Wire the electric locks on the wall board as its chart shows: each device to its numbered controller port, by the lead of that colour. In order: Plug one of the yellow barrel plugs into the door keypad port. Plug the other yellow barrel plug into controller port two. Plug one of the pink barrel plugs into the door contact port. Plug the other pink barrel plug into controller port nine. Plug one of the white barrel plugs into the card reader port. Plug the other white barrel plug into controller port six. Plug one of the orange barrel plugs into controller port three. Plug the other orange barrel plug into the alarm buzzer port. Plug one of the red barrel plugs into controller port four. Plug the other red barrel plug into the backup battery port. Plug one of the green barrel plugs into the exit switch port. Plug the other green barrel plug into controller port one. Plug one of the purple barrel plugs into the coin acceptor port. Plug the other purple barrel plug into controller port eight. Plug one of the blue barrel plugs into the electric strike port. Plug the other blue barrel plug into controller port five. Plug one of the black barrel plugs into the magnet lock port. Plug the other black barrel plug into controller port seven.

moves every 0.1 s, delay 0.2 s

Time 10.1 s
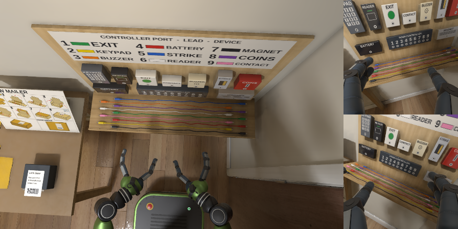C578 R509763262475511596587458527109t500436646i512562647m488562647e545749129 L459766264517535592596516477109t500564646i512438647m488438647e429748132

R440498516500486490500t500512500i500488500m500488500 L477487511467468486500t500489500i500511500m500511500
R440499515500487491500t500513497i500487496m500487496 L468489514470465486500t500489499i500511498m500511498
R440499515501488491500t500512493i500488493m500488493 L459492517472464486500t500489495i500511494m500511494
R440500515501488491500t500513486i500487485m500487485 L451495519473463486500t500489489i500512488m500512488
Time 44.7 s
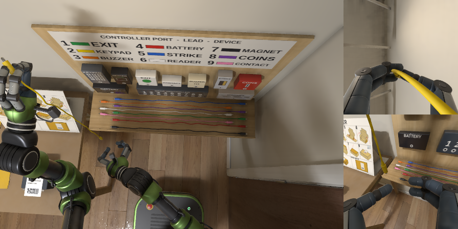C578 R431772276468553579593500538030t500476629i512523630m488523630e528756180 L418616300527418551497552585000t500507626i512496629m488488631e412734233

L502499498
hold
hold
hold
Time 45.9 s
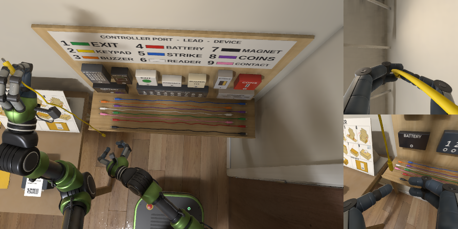C578 R431772276468553579593500538030t500476629i512523630m488523630e528756180 L419616300527418551497552585000t500507626i512496629m488488631e412735233

hold
hold
hold
hold
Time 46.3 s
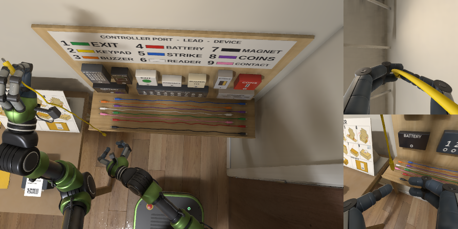C578 R431772276468553579593500538030t500476629i512523630m488523630e528756180 L419616300527418551497552585000t500507626i512496629m488488631e412735233

hold
hold
hold
hold
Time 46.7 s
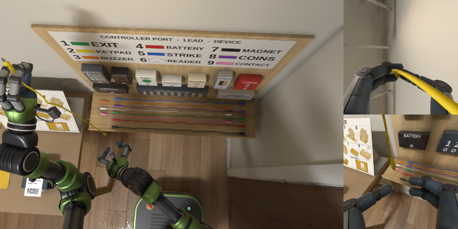C578 R431772276468553579593500538030t500476629i512523630m488523630e528756180 L419616300527418551497552585000t500507626i512496629m488488631e412735233

hold
hold
hold
hold
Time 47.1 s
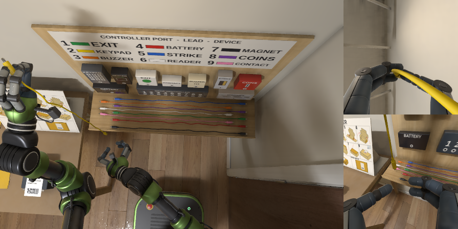C578 R431772276468553579593500538030t500476629i512523630m488523630e528756180 L419616300527418551497552585000t500507626i512496629m488488631e412735233

hold
hold
hold
hold
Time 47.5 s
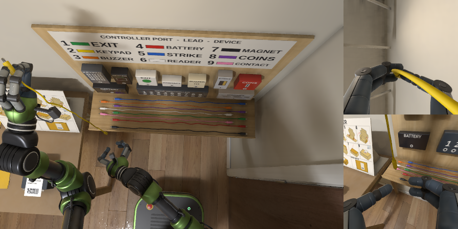C578 R431772276468553579593500538030t500476629i512523630m488523630e528756180 L419616300527418551497552585000t500507626i512496629m488488631e412735233

hold
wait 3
R500499500
R498499505501500499500t500501500i500499500m500499500
R494498511502500497500t500503499i500497499m500497499
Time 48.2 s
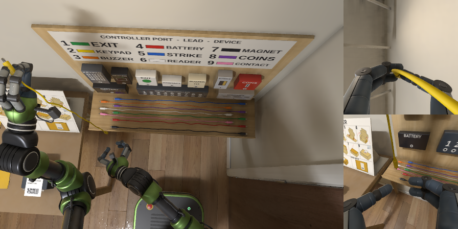C578 R431772276468553579593500538030t500476629i512523630m488523630e528756180 L419616300527418551497552585000t500507626i512496629m488488631e412735233

R492498515503500496500t500501500i500499500m500499500
R490498517504500496500
R491498517504500496500
R491498516504500496500
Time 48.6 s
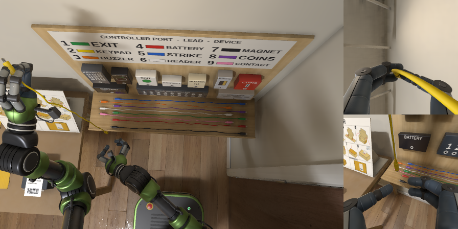C578 R430772279469552580592497538027t500477629i512521630m488521630e526755183 L419616300527418551497552585000t500507626i512496629m488488631e412735233

R495498511i500501500m500501500
R497498505
hold
hold
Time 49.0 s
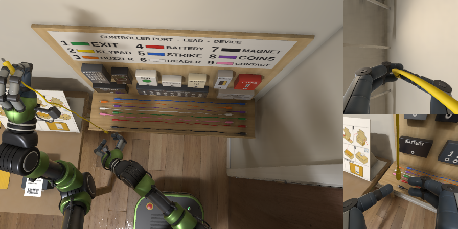C578 R426772285472550582592491538027t500477629i512521630m488521630e521754187 L418616300527418551497552585000t500507626i512496629m488488631e412735233

hold
hold
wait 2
R501499498
hold
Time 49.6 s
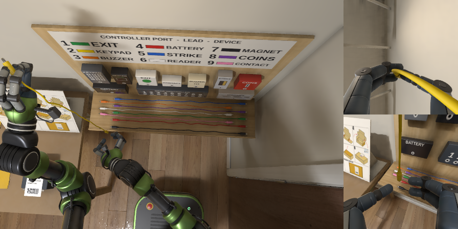C578 R426772285472550582592491538028t500477629i512522630m488522630e521753188 L419616300527418551497552585000t500507626i512496629m488488631e412735233

hold
R499499503t500501500i500499500m500499500
R497499508501501500500t500504498i500497499m500497499
R495499512t500502500i500499500m500499500
R494499513t500500501
R494499513501500500500
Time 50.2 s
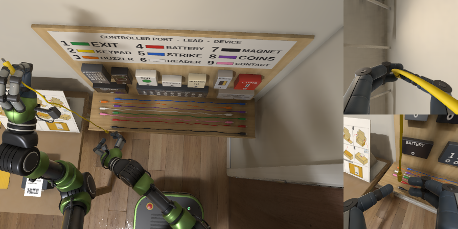C578 R425772287472549582592491537025t500479628i512521630m488521630e519753189 L419616300527418551497552585000t500507626i512496629m488488631e412735233

R495499512
R497499508
hold
hold
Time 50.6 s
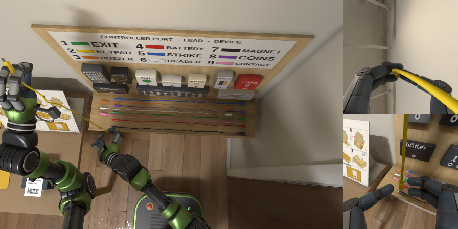C578 R423772291472549583592490537025t500478629i512521630m488521630e517751192 L418616300527418551497552585000t500507626i512496629m488488631e412735233

Rt500504500i500496500m500496500
Rt500505500
Rt500505500i500495500m500495500
Rt500505500i500495500m500495500
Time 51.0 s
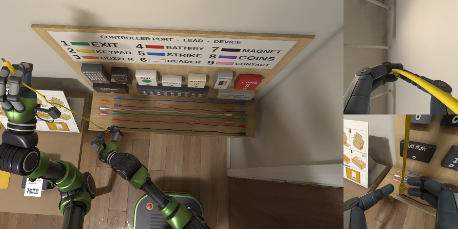C578 R423772292472549583592490537022t500480630i512519630m488519630e516751192 L419616300527418551497552585000t500507626i512496629m488488631e412735233

Rt500505500i500495500m500495500
Rt500505500i500495500m500495500
Rt500505500i500495500m500495500
Rt500505500i500495500m500495500
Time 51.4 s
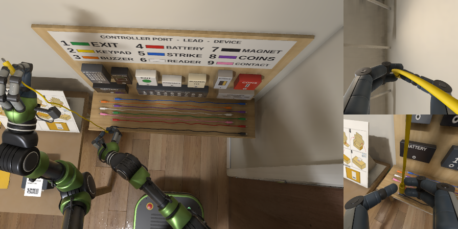C578 R423772292472549583592490537010t500486630i512513630m488513630e516751192 L419616300527418551497552585000t500507626i512496629m488488631e412735233

Rt500502498i500499499m500498499
Rt500508494i500495496m500494496
Rt500513490i500491494m500490493
Rt500515490i500488494m500488493
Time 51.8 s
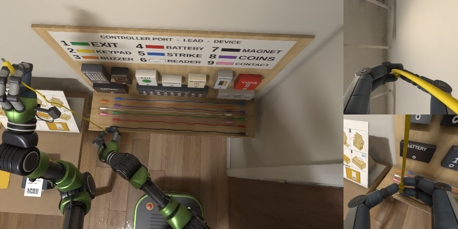C578 R423772292472549583592490537006t500489630i512511631m488511631e516751192 L419616300527418551497552585000t500507626i512496629m488488631e412735233

hold
Rt500512492
Rt500511493m500486492
Rt500508496i500495497m500489494
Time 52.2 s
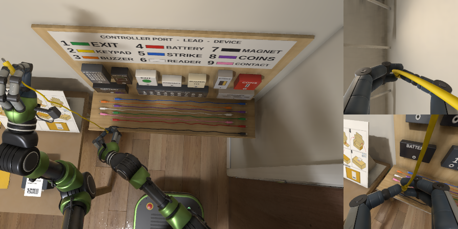C578 R423772292472549583592490537000t500493626i512507629m488512631e516751192 L419616300527418551497552585000t500507626i512496629m488488631e412735233

Rt500507497
hold
hold
hold
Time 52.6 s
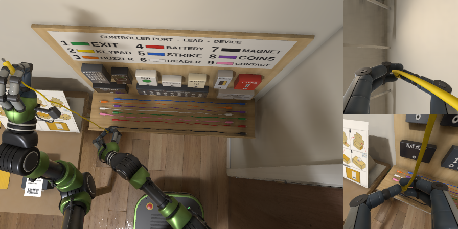C578 R423772292472549583592490537000t500493626i512506629m488512632e516751192 L419616300527418551497552585000t500507626i512496629m488488631e412735233

L501520499496499504500
R502498498502500499500 L501542500492498508500
R507494498509498493500 L501558500488497511500
R513489497517496486500 L502562500487497512500
R517485497523495481500 L502564500487498512500
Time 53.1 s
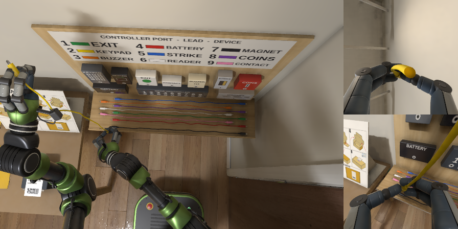C578 R423772292472548583592490537000t500493627i512506629m488512632e516751192 L419622300529421554494555583000t500507626i512496629m488488631e412737229

R520485497526494479500 L502564501487499512500
R521486498526494478500 L502564501488500512500
R522487499526494478500 L502564502488501512500
R523491501525494477500 L501564502488501512500
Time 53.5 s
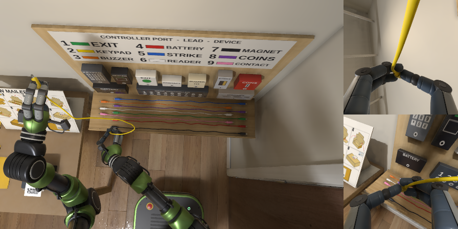C578 R427767292475533591586465536000t500493627i512506629m488512632e519753189 L419644301537435566484565574000t500507626i512496629m488488631e414746216

R525495502524493476500 L501564502487502511500
R527500503523493475500 L502564501487503511500
R529503504522492475500 L502564501488504511500
R530505505521492475500 L502564502488504510500
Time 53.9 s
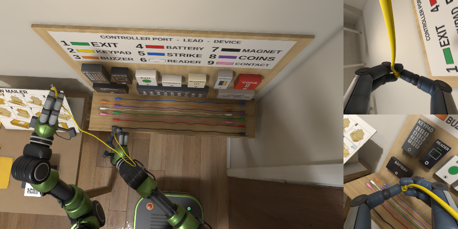C578 R435764293474512596570434527000t500493627i512506629m488512632e524755185 L419666302546450574475573564000t500507626i512496629m488488631e418751205

R530507506520491474500 L501564502489505510500
R530508506519491473500 L501564502489505509500
R530508507518491472500 L501564502489506509500
R530507506517491471500 L501563503489507509500
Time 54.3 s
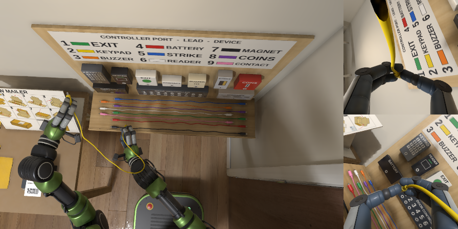C578 R444765295466496594545412513000t500493627i512506629m488512632e530756181 L419688303554467577469578555000t500507626i512496629m488488631e421754196

R531507507516490471500 L502564504489508508500
R530508509515490471500 L502563508489508508500
R530512513513490471500 L502563512488509508500
R528517521512489470500 L501561517488510508500
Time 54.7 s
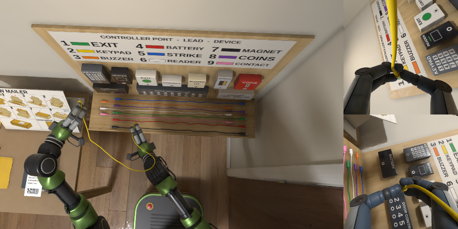C578 R454768297453491588513401497000t500493627i512506629m488512632e534757178 L420711305563482576465581548000t500507626i512496629m488488631e422756191

R526523529511489470500t500509495i500494496m500488493 L501560522488512508500
R523529539510489472500t500510494i500493496m500487493 L502557527488512508500
R519533545508491475500t500511493i500492495m500485492 L503554533489512507500
R515532552506493481500 L503546541491509506500
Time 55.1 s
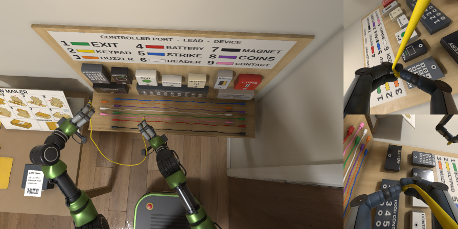C578 R463773304440497580480404481000t500493627i512506629m488512632e535757180 L420732310572498569463584541000t500507626i512496629m488488631e421755194

R510527552503496488500t500511493 L503536545494506504500
R506517538 L503521534
L502510518
R502501504500500499500
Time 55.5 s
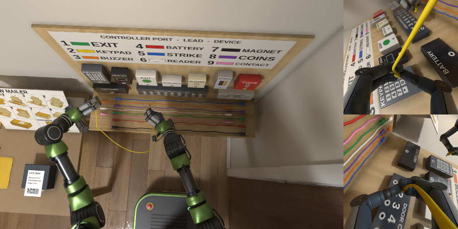C578 R467784320432506574460413470000t500494626i512505629m488513632e531753194 L421749323580510559463585536000t500507626i512496629m488488631e417751207

hold
R502498498
hold
hold
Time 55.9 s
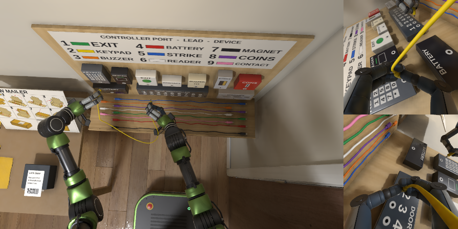C578 R468786325432507573459414470000t500494626i512504629m488513632e529752199 L421752328580511559462586535000t500507626i512496629m488488631e416749210

L501499500
hold
L501497499
hold
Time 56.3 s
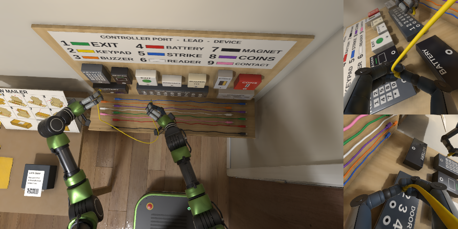C578 R468787325432507573459414470000t500494626i512504629m488513632e529752199 L421752328580511559462586535000t500507626i512496629m488488631e416749211

hold
hold
hold
hold
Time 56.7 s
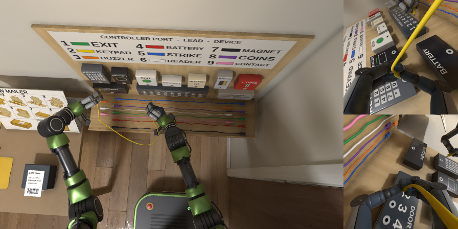C578 R468786325432507573459414470000t500494626i512504629m488513632e529752199 L421752328580511559462585535000t500507626i512496629m488488631e416749211

hold
hold
hold
hold
